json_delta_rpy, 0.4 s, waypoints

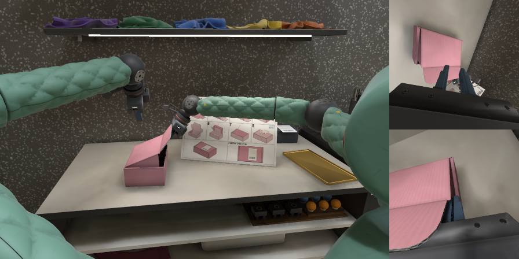R 982 -4 90, 18 59 -79, 94 -34 -4, 2. L 847 126 267, 55 -21 -80, 76 -25 59, 25. Base. Camera -30 325 505, 86 -41 -32, -43 -90 0

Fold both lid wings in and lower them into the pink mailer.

{"right": {"position": {"x": 4.1, "y": 8.6, "z": -19.3}, "rotation": {"roll": -1.9, "pitch": 2.1, "yaw": 1.8}, "grip": 0.00}, "left": {"position": {"x": 0.6, "y": -7.8, "z": 2.8}, "rotation": {"roll": 1.6, "pitch": 0.1, "yaw": -1.1}}, "base": {"forward": -0.1, "left": -0.1, "turn_left": 0.0}}
